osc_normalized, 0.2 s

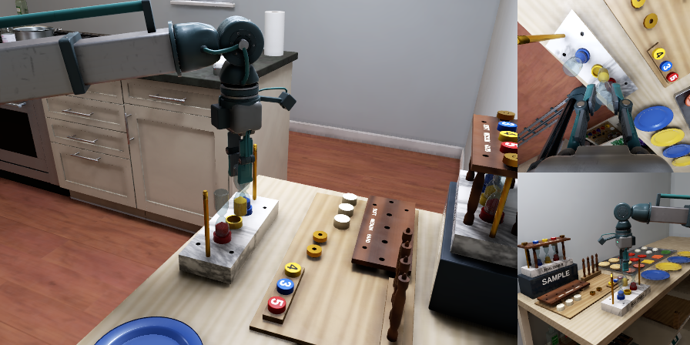R 617 403 156, 0 0 -100, 81 -59 1, 25. Base. Camera 936 -220 488, -37 82 -43, 91 42 1

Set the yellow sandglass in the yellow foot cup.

[-0.032, 0.009, -0.033, 0.000, 0.000, 0.000, 0.57, 0.000, 0.000, 0.000]
